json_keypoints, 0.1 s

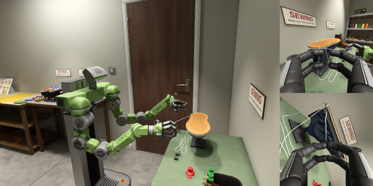R 689 -36 941, 95 33 0, 10 -30 95, 0, tips 18 -6 130, 18 6 130, -18 6 130, -18 -6 130. L 683 197 1004, 60 -80 0, -80 -60 0, 10, tips 18 14 130, 18 -12 130, -18 -13 130, -18 13 130. Base. Camera 890 -1037 1444, -40 89 -24, 92 40 -5
{"right": {"points": [575.9, -74.7, 940.6, 688.4, -32.6, 931.0, 690.4, -38.5, 950.0], "thumb": [18.4, -6.1, 130.2], "index": [18.4, 6.5, 130.4], "middle": [-18.4, 5.6, 130.2], "ring": [-18.4, -6.2, 130.1]}, "left": {"points": [611.2, 293.2, 1003.8, 670.6, 187.9, 1003.7, 694.7, 205.8, 1003.7], "thumb": [18.4, 13.5, 130.3], "index": [18.4, -12.5, 130.0], "middle": [-18.4, -13.3, 130.0], "ring": [-18.4, 13.5, 130.0]}, "base": [0.0, 0.0, 0.000]}

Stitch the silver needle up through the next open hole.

{"right": {"points": [569.6, -100.8, 953.1, 678.5, -50.2, 943.4, 677.3, -47.9, 963.8], "thumb": [18.4, -3.6, 128.5], "index": [18.4, 2.0, 127.8], "middle": [-18.4, 0.2, 127.0], "ring": [-18.4, -1.0, 127.2]}, "left": {"points": [591.4, 268.5, 983.1, 662.3, 170.3, 983.0, 685.6, 192.4, 982.9], "thumb": [18.4, 14.3, 131.0], "index": [18.4, -14.3, 130.9], "middle": [-18.4, -13.7, 130.7], "ring": [-18.4, 13.9, 130.7]}, "base": [0.1, 0.0, 0.000]}
